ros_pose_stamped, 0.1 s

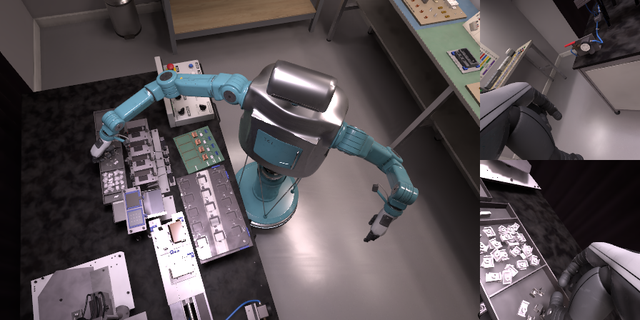R 465 -667 331, 0 -1 -100, 89 -45 0, 3, tips 18 34 106, 18 60 108, 6 44 74. L 265 465 424, 0 0 -100, -100 -1 0, 39, tips 15 -10 124, 15 -84 125, 6 -44 74. Base. Camera 798 84 1634, -42 -15 -89, -45 89 6
right_pose: {position: {x: 0.4654, y: -0.6670, z: 0.3309}, orientation: {x: 0.851, y: 0.525, z: -0.003, w: 0.001}}
right_gripper: {position: 0.0033}
right_thumb: {thumb_x: 0.0175, thumb_y: 0.0336, thumb_z: 0.1065}
right_index: {index_x: 0.0181, index_y: 0.0599, index_z: 0.1077}
right_middle: {middle_x: 0.0063, middle_y: 0.0438, middle_z: 0.0745}
left_pose: {position: {x: 0.2649, y: 0.4652, z: 0.4245}, orientation: {x: -0.710, y: 0.704, z: -0.002, w: 0.001}}
left_gripper: {position: 0.0390}
left_thumb: {thumb_x: 0.0151, thumb_y: -0.0098, thumb_z: 0.1241}
left_index: {index_x: 0.0148, index_y: -0.0840, index_z: 0.1253}
left_middle: {middle_x: 0.0061, middle_y: -0.0438, middle_z: 0.0741}
base: {forward: 0.0000, left: 0.0000, turn_left: 0.000}

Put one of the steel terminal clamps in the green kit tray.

right_pose: {position: {x: 0.4720, y: -0.6555, z: 0.3099}, orientation: {x: 0.857, y: 0.516, z: -0.002, w: 0.003}}
right_gripper: {position: 0.0034}
right_thumb: {thumb_x: 0.0182, thumb_y: 0.0332, thumb_z: 0.1062}
right_index: {index_x: 0.0182, index_y: 0.0602, index_z: 0.1073}
right_middle: {middle_x: 0.0062, middle_y: 0.0438, middle_z: 0.0746}
left_pose: {position: {x: 0.2651, y: 0.4652, z: 0.4244}, orientation: {x: -0.710, y: 0.704, z: -0.001, w: 0.000}}
left_gripper: {position: 0.0392}
left_thumb: {thumb_x: 0.0144, thumb_y: -0.0093, thumb_z: 0.1241}
left_index: {index_x: 0.0149, index_y: -0.0834, index_z: 0.1253}
left_middle: {middle_x: 0.0061, middle_y: -0.0438, middle_z: 0.0742}
base: {forward: -0.0001, left: -0.0001, turn_left: 0.000}
